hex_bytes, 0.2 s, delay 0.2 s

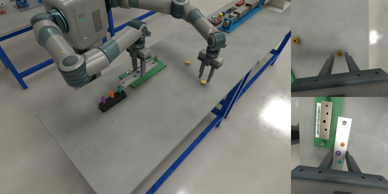R -39 710 801, 0 100 -1, 72 0 -70, 48. L 350 797 847, 0 100 0, 71 0 -71, 46. Base. Camera 843, 0 75 66, 100 0 0

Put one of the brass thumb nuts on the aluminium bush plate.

9E06AF83C800800800B878067FF802800800800A43800800800
